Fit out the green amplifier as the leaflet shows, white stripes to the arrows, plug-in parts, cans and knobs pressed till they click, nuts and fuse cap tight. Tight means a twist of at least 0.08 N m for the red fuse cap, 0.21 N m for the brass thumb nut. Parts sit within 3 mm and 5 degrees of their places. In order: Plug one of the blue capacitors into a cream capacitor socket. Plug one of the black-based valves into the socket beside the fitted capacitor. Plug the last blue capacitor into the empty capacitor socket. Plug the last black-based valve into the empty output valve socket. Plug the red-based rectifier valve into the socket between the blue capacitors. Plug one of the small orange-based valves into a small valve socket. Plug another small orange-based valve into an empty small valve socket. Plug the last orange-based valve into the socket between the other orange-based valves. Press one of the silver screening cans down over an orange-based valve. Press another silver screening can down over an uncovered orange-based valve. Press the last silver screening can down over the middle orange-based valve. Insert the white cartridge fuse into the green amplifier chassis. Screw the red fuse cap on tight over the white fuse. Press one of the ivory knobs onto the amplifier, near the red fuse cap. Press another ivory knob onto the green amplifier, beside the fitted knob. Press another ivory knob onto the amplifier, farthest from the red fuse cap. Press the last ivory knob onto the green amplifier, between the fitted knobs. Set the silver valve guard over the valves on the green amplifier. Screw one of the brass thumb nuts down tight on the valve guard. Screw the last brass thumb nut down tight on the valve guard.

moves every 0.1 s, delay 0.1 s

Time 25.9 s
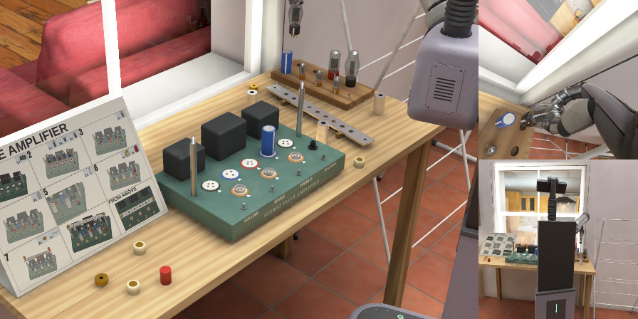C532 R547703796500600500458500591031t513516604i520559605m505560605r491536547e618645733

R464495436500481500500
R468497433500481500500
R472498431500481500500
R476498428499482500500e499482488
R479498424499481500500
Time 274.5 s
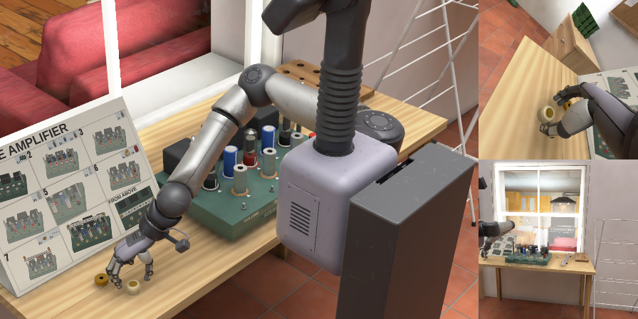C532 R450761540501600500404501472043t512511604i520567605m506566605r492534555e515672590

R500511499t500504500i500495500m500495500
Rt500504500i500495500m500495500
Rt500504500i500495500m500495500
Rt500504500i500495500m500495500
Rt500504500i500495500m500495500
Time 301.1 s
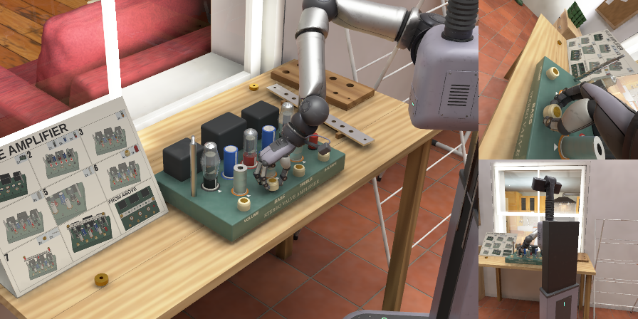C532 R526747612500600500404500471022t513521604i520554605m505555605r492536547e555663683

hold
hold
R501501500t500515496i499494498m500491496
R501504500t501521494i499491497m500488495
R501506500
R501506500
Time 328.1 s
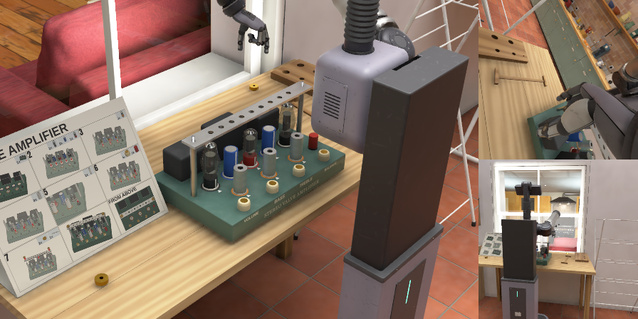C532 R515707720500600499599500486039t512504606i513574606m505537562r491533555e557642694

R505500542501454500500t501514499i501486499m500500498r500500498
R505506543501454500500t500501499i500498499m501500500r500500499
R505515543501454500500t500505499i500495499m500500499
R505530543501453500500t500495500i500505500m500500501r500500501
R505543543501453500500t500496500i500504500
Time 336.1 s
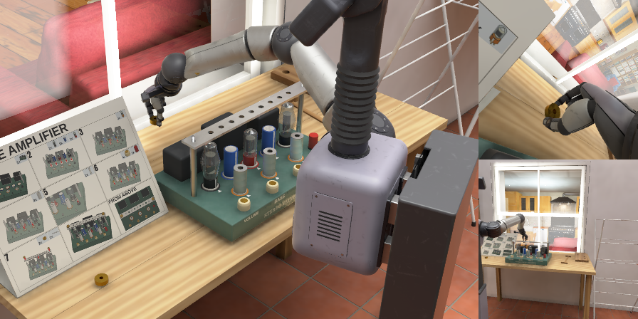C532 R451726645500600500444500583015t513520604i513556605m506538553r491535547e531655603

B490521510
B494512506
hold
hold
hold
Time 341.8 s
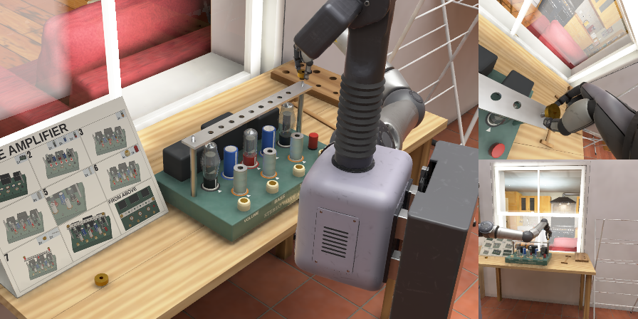C532 R546706678500600500457500590015t512520604i513556605m506538553r491536547e593689598

R500507499
R500506499
hold
R499502499
R499502499
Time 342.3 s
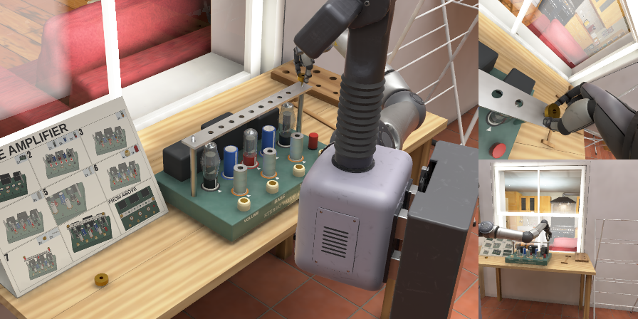C532 R546708678500600500457500590015t513520604i513556605m506538553r491536547e594689598

R499502499
R500503499
R500503499
R500503499
R499503499
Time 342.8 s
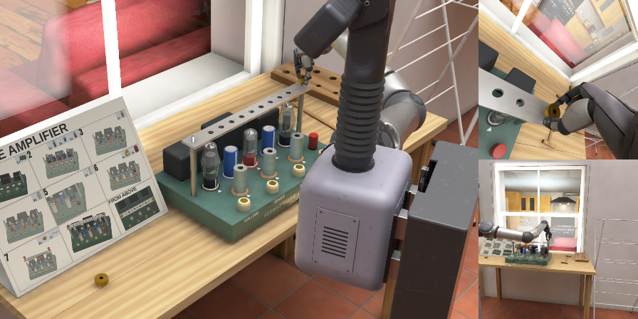C532 R546710678500600500457500590015t513520604i513556605m506538553r491536547e594690598

R499502498
R499502498
hold
R499502499
R500502499
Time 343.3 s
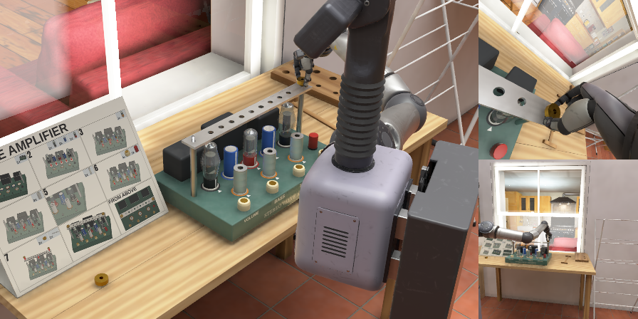C532 R546711678500600500457500590014t513520604i512556605m506538553r491536547e594690597

hold
R500502499
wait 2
R499501499500508500500
R499501499500521500500
R499501499500537500500
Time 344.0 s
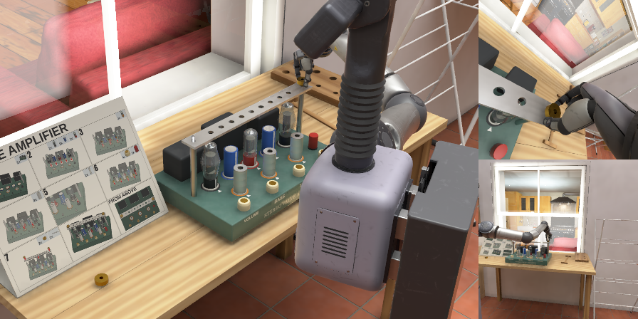C532 R546711678500600500461500592014t512520604i513556605m506538553r491536547e594690597

R499501499500553500500
R499501499500562500500
R499501499500564499500
R500500499501552499500
R500500499501533499500
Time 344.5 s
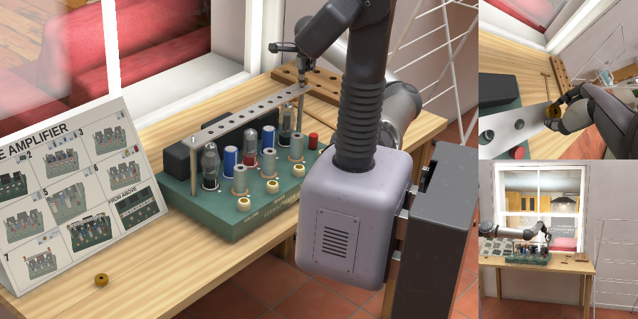C532 R546711678500600499533501595014t511521604i513557605m506538553r491536547e588681602

hold
hold
hold
hold
R503500489500496500500t502507498i501492498
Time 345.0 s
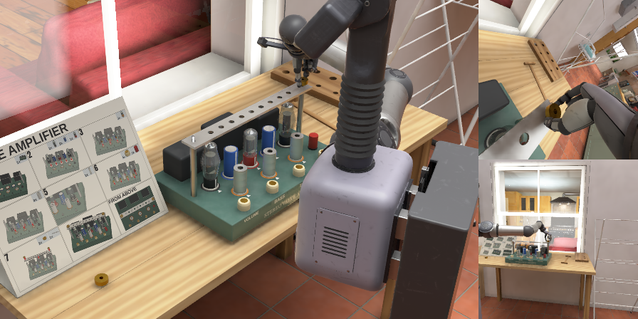C532 R546711678500600500551500586014t511521604i513557605m506538553r491536547e586679603

R506499481500491500500t501502500i500497500
R508498476500487500500t499499500i500500499
R508497476500486500500t498495500i500499499
R501497477500486500500t499494500i501499499
R493498480500486500500t500494500i501500500
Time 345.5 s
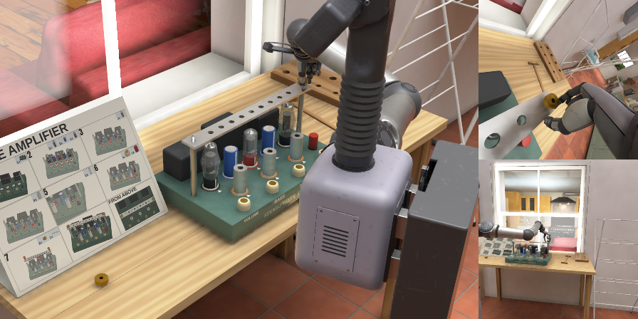C532 R548711672500600500539500592018t511520604i512562605m506538553r491536547e593688599

R487500485500485500500t501491500i501508500m500499504r500499504
R484501490500485500500i501509500m500500505
R483500496500485500500i502508500m500500506r500499504
R483500503500485500500m500500505r500499504
R486500511500485500500i502507501m500499504r500499504
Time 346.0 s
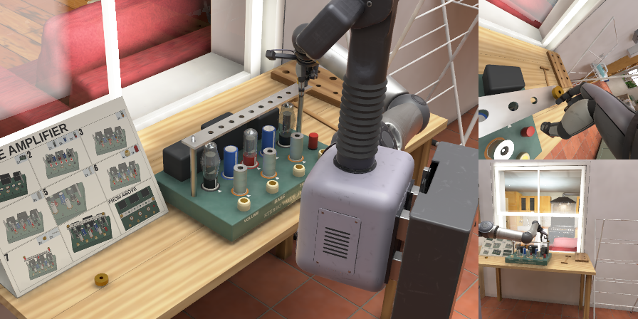C532 R545711667500600500522500598028t512511604i511566605m506537557r491535551e595691597

R492501516500485500500i502508501m500499503r500499503
R500501516500486500500i501509500
R507501513500486500500i500508500
R514500508500486500500
R518499505500486500500i499500500
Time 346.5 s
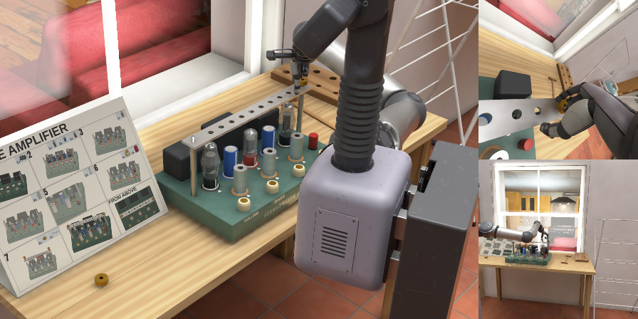C532 R543711672500600500499500600033t512510604i514574606m506536562r492534555e595690597

R520499502500486500500i499498500
R523499501500486500500i498496500
R522499498500486500500i498494500
R519499494500486500500i498491500
R512499489500486500500i498490500
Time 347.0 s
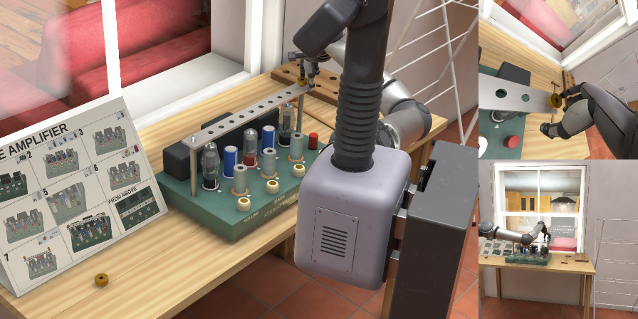C532 R551711673500600500479500598034t512510604i513576605m506536562r492534555e598695594

R504499486500486500500i499492500
R497500485500486500500i500494500
R492499486500486500500
R485500489
R480500494500494500500i501500500
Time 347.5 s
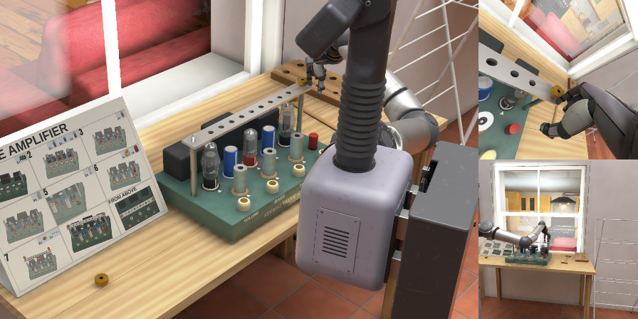C532 R553711669500600500462500593028t512510604i511565605m506536562r492534555e600698591

R479500501i501502500
R481500508i502505500
R488500512i501507500
R495500514i501508500
R503501514i500509500
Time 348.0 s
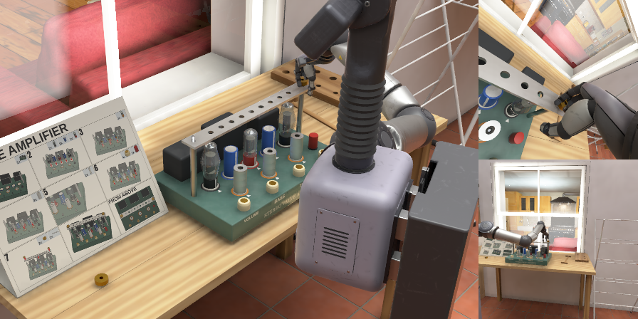C532 R545711669500600500457500590027t512510604i514563605m506536562r492534555e598695594

R510500513i499509500
R516500511
R521500509i498505500
R521500503i498499500
R518500497i497495500
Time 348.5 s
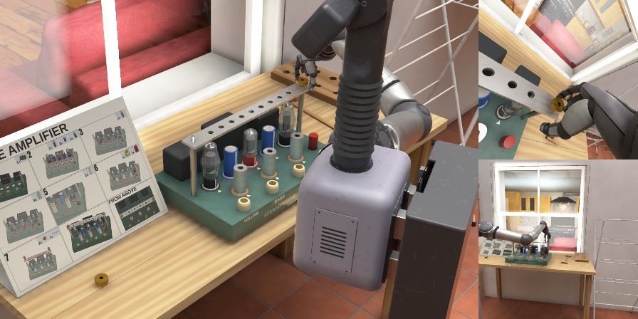C532 R550711674499600500457500590034t512510604i515577605m506536562r492534555e598694594

R511499489i497493501
R505499484i498492501
R501500486i499493500
Ri501493500
hold
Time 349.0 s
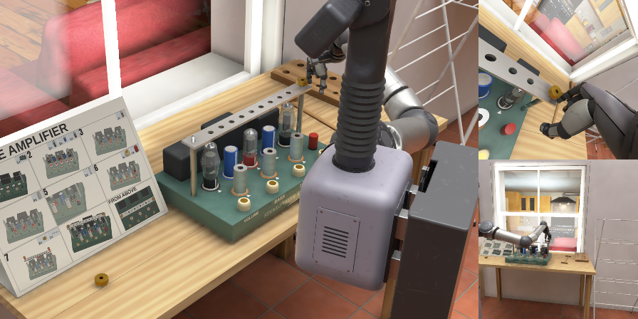C532 R554711670499600500458500591030t512510604i511569605m506536562r492534555e600698591

Ri501497500
R498499499i502498500
hold
R495499497i502501500
R491500492e498504500
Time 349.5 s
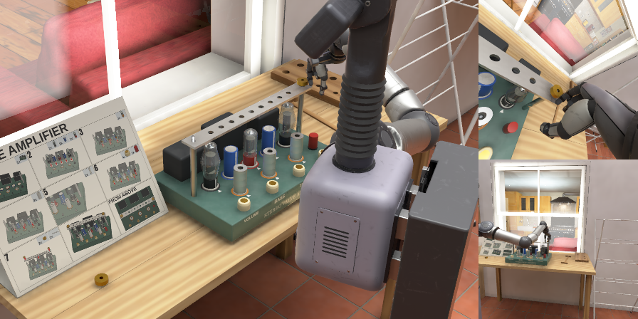C532 R554711670499600500458500591028t512510604i512565605m506536562r492534555e600698591

R485500490i501503500
R481500491i501505501
R479500498
R479501505i501507501
R484501511i501508500
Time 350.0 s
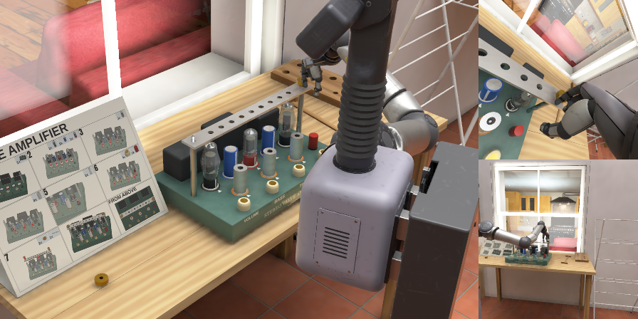C532 R548711667500600500458500591028t512510604i513564606m506536562r492534555e599697592

R491501513
R500500514i500508499
R507500513i499507499
R513499511
R518499509i499503500
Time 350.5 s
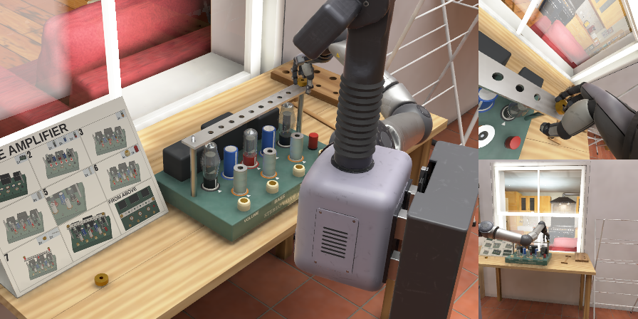C532 R546711672500600500457500590032t512510604i515573605m506536562r492534555e597695594

R520499505i498499500
R519500500i498495500
R515499493i498492500
R509499486i498490501
R501499482i498489501
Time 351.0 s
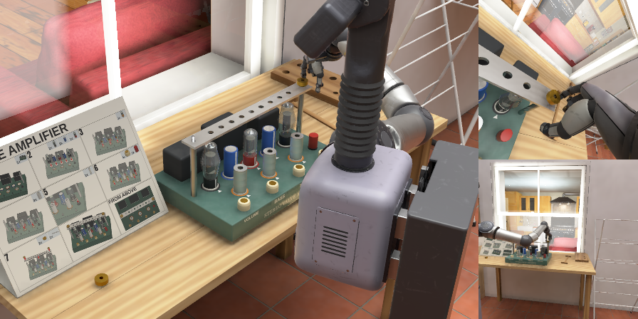C532 R553712673499600500457500590034t512510604i513576605m506536562r492534555e599697593

R493499481i500489500
R486499483i502491500
R480500488i502494500
R478500496
R479501505i501502500
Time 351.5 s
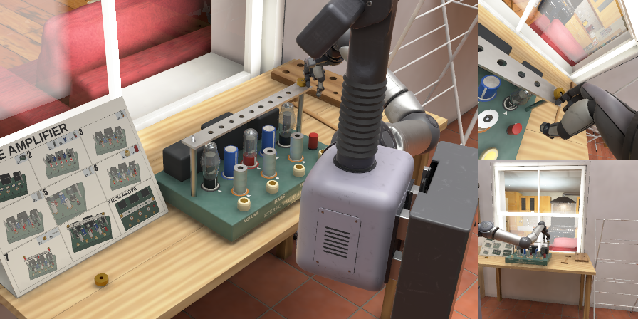C532 R550711667499600500458499591027t512510604i512563605m506536562r492534555e600698591

R486500510i500504500
R493500513i500507500
R500500513i500508500
R507500513i499509500
R514500512i498510500
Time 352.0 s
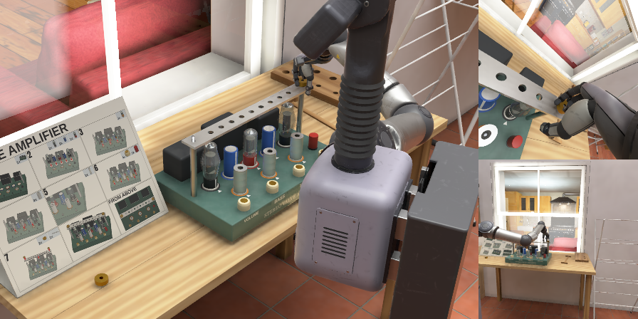C532 R545712670500600500457500590027t512510604i514563605m506536562r492534555e598695594

R520500511i498509500
R523501507i496504500
R521500500i497498500
R514499491i498494501
R506498485i500495500
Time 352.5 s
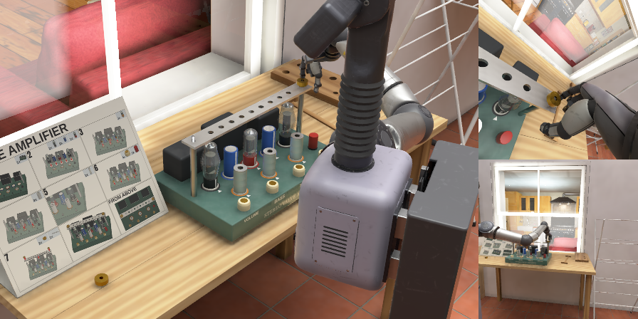C532 R553712674499600500457500590033t512510604i512574605m506536562r492534555e599696593

R499499482i501495500
R493500482i501495500
R486499484i502494500
R480499488i503495500
R479500493
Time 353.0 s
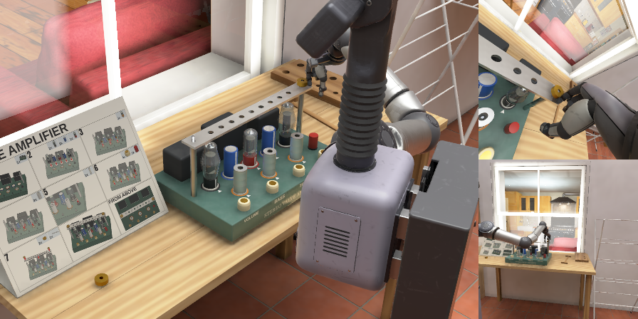C532 R553712669499600500458499591029t512510604i511567605m506536562r492534555e601698591

hold
Ri501504501
Ri500504501
hold
R499499500i499504500
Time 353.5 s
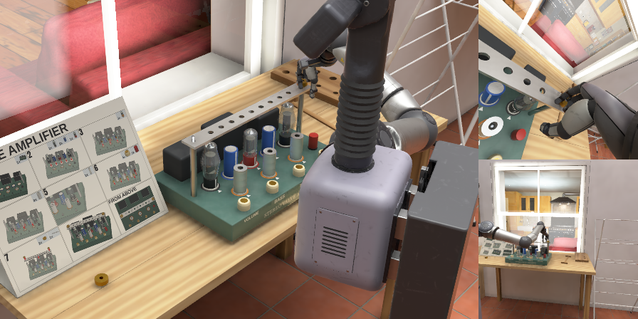C532 R548712667500600500457500590029t512510604i514566606m506536562r492534555e600698591

Ri499504500
R497499502
R496499503
R494499505i498505499
R494499506i498506499
R493500506i498508499e494498505
